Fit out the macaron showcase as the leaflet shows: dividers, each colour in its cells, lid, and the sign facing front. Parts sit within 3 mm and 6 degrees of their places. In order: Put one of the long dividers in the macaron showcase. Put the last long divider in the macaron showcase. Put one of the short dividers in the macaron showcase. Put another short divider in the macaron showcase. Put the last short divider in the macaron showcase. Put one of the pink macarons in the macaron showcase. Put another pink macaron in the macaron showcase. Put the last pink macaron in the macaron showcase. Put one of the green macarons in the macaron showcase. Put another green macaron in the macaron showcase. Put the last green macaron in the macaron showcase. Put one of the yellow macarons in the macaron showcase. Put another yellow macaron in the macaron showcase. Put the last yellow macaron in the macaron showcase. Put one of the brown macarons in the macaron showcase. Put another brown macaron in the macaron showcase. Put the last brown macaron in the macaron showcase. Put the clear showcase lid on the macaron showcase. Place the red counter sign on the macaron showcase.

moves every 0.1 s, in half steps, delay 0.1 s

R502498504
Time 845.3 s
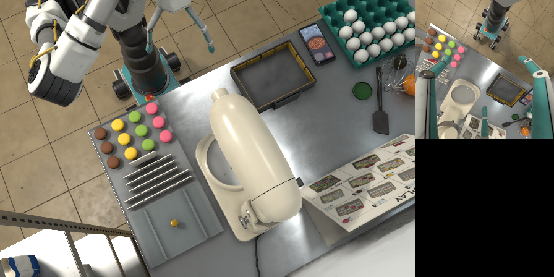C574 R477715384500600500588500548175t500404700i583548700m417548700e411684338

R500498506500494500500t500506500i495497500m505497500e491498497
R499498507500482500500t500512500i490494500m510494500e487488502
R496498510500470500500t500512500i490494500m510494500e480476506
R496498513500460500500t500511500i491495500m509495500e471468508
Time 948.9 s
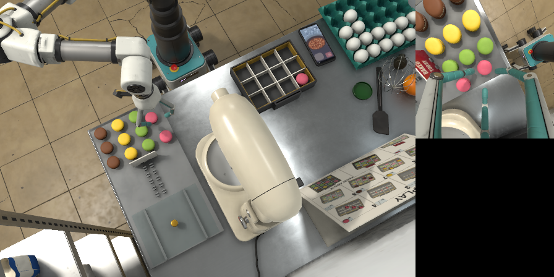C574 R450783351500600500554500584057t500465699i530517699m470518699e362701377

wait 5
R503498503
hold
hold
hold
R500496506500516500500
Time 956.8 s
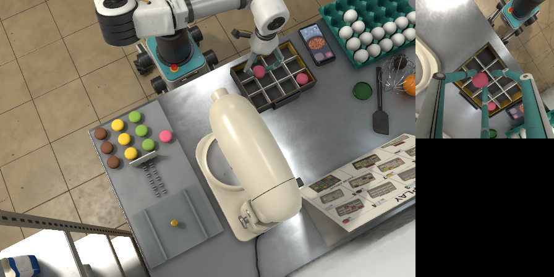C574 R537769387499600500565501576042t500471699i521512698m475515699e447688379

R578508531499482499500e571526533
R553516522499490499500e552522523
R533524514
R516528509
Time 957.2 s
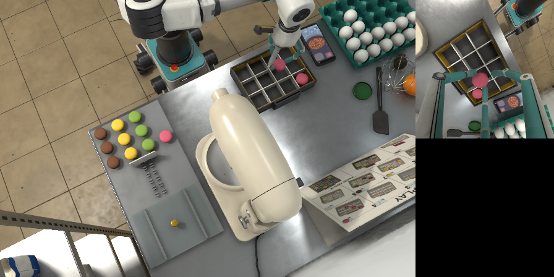C574 R552771393499600500555500583042t500471699i521512698m475515699e461692385

R506526505
R500520503
R500514503
hold
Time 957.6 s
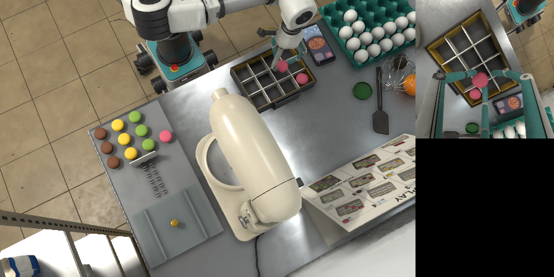C574 R554775394500600500555500584042t500471699i521512698m475515699e463694385

R500502503
hold
hold
hold
R501510501
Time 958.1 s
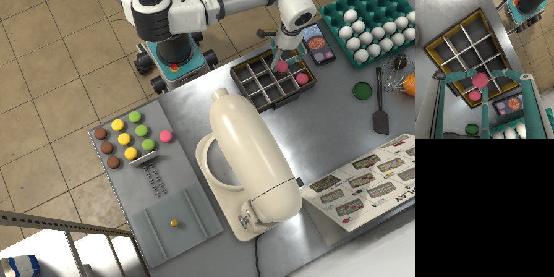C574 R554777394500600500555500584042t500471699i521512698m475515699e462695385

R501522501
R500530503
R500530503
R500522503
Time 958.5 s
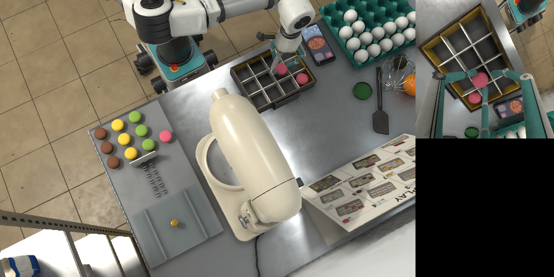C574 R554781393500600500555500584042t500471699i521512698m475515699e463697384

R500516503
hold
hold
R500500503
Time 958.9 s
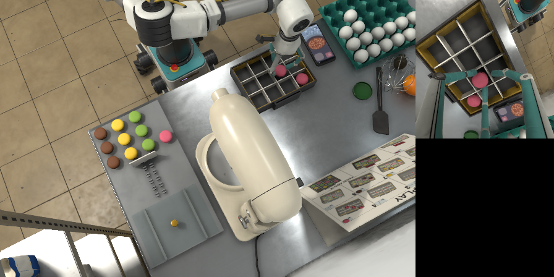C574 R554783394500600500555500584042t500471699i521512698m475515699e463699383

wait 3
Rt500503500m502496499
Rt500501500m501499500
Rt500499500m499500500
Ri501501500m499501500
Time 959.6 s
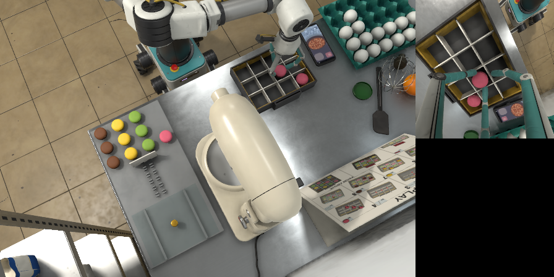C574 R554783393500600500555500584042t500471699i521512698m475515699e463699383

Rt500498500i502501500m498501500
Rt500498500i503502500m497501500
Rt500496500i504502500m495502500
Rt500496500
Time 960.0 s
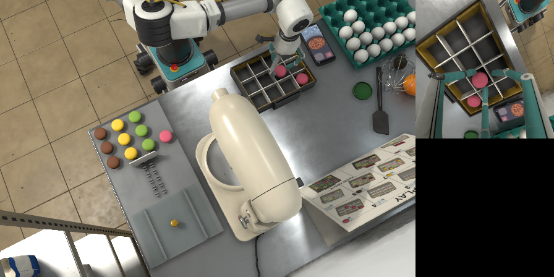C574 R554783394500600500555500584046t500469699i523513698m474516699e463699383

Rt500496500m496502501
hold
Rt500501500
hold
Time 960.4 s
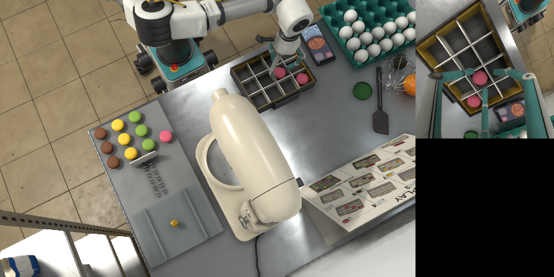C574 R554783394500600500555500584054t500464699i526515698m471518699e463699383

hold
hold
R501490501e503492506
R500480503
R499466501i501501500
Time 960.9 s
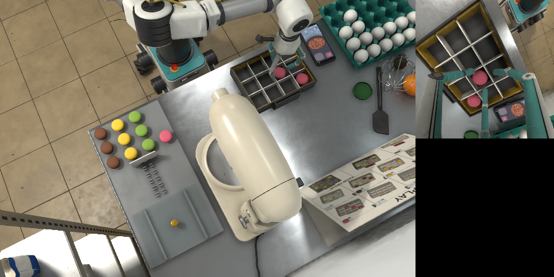C574 R554783393500600500555500584054t500466699i526515698m470518700e463698384

R493456499i503502501m501499500
R475448488i503502501
R454446479t500499500i503501501
R424456468e429472467
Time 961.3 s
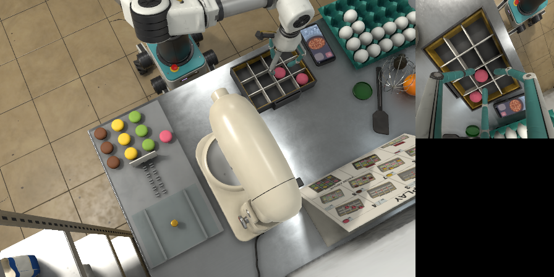C574 R552777392500600500555500584055t500466699i528517699m470518700e461695384

R402472456e408476458
R390488448i501501500e392484455
R386494446e388492456
R385498448e388496462
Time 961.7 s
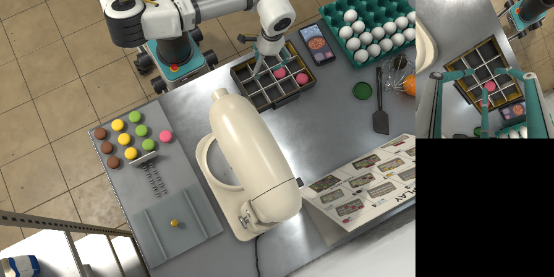C574 R537771385500600500555500584057t500465699i530517699m470518700e445690377

R385496448
R385498448
R386498446e386512476
R386498446e388512483
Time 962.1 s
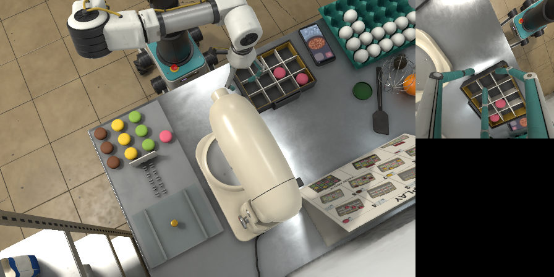C574 R516771375501600500555500584057t500465699i530518699m470518700e424689370

R388498448e391508491
R389498446e391516494
R389498443e391518500
R390498439e397524502
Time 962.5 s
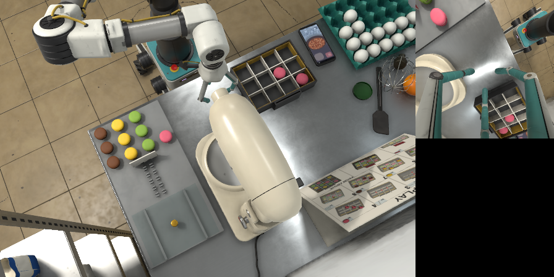C574 R496771365501600500555500584057t500465699i530518699m470518700e404691368

R391498435e403522508
R395498430e410528509
R398498430e414526513
R403504434e421528514
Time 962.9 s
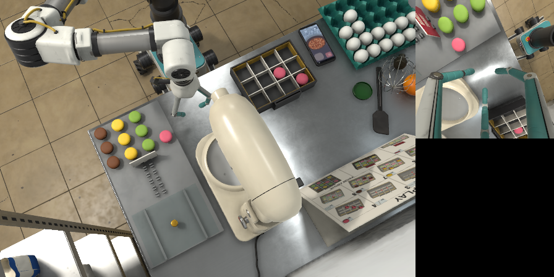C574 R477771353501600500555500584057t500465699i530518699m470518700e386695369

R411510440
R427522452
R448534465
R471540481
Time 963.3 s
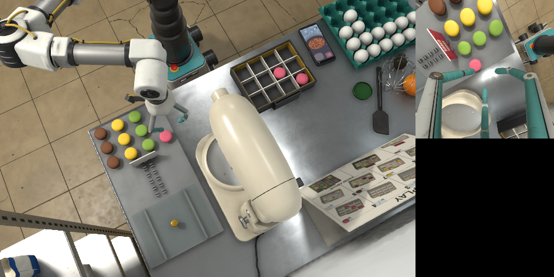C574 R461773342500600500555500584057t500465699i530518699m470518700e374700372

R490538493
R499534501
R500528503
R500520503
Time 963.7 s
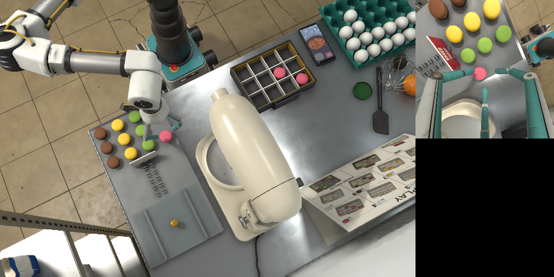C574 R457780339500600500555500584057t500465699i530518699m470518700e371704372

R500514503
hold
hold
hold
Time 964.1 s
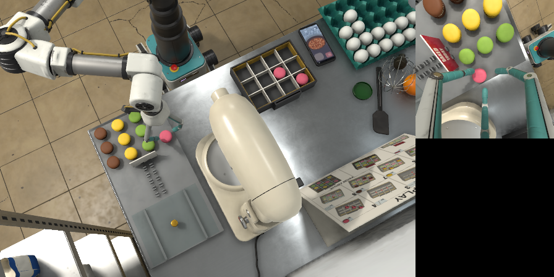C574 R457783339500600500555500584057t500465699i530518699m470518700e371705371

R499502501
R497506500e494498503
R497512500e497504500
R499514501e497504500
R500518503
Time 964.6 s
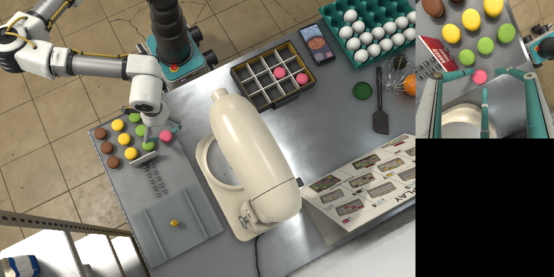C574 R456785338500600500555500584057t500465699i530518699m470518700e371705371

R500520503
R500516503
R500510503
R500504503
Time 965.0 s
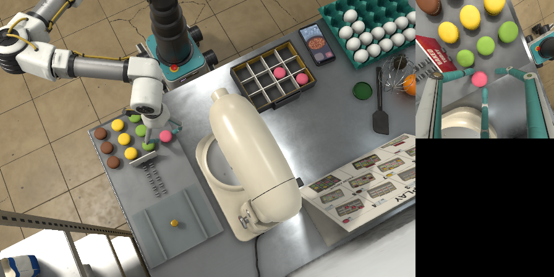C574 R456788338500600500555500584057t500465699i530518699m470518700e371706371

hold
hold
hold
Rt500502500i498499500m503498499
Rt500504500i496498500m504497499
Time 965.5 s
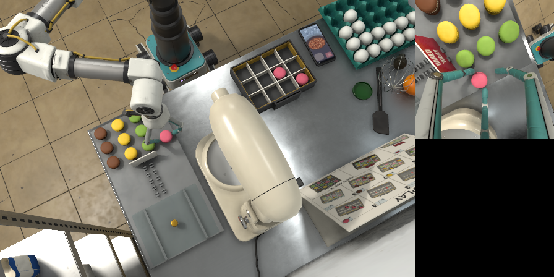C574 R456789338500600500555500584057t500465699i530518699m470518700e370707371

Rt500504500m504497500
Rt500504500i496498500m503498500
Rt500501500i499500500m500500501
Rt500504499i495497499m505497499
hold
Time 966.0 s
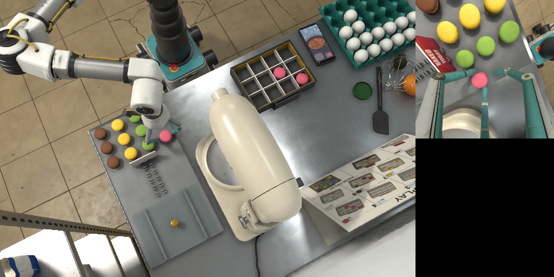C574 R456789338500600500555500584048t500469699i526515699m474515699e370707371

Rt500504499i496497499
Rt500504500m504496499
Ri499499500m504495499
hold
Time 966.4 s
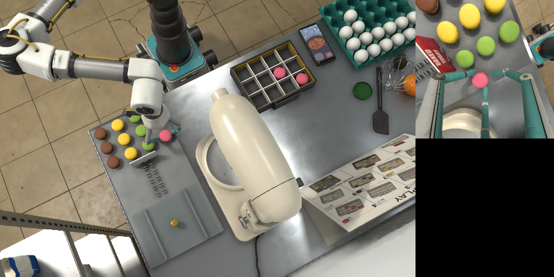C574 R456789338500600500555500584042t500471699i521512698m476516699e370707371

hold
R500490503
R500482503
R502468504
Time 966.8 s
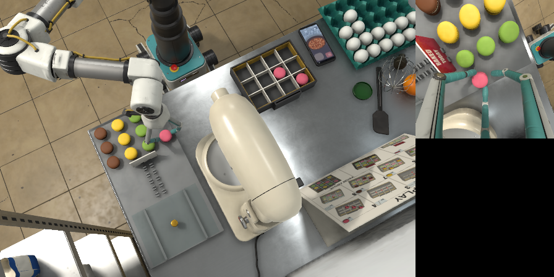C574 R456789338500600500555500584042t500471699i521512698m476516699e370707371

R503454506
R509436508
R520424516t500504499m503494499
R545426536e531462499
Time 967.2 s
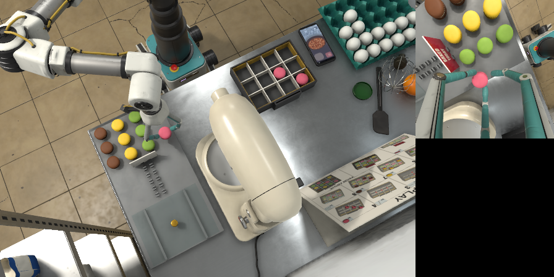C574 R457780339500600500555500584042t500471699i521512698m476516699e370705372

R570438557e548456495
R592458572e565462489
R599478578e575468487
R604492582e580474487
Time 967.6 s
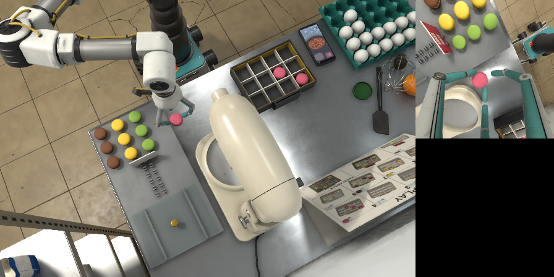C574 R469771348500600499555501584042t500471699i521512698m475515699e378697371

R604496582e584478488
R605494584e590480491
R602494584e592480495
R602496584e596482499
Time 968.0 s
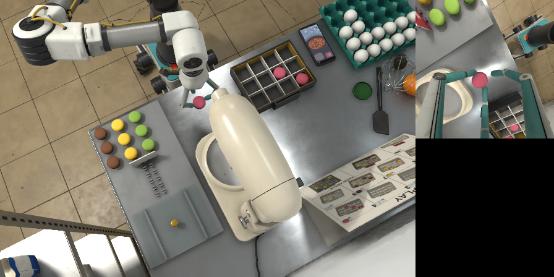C574 R487770362499600499555501584042t500471699i521512698m475515699e394692369

R604496582e598484503
R604496582e601484509
R604494582e602488513
R605494584e603488519
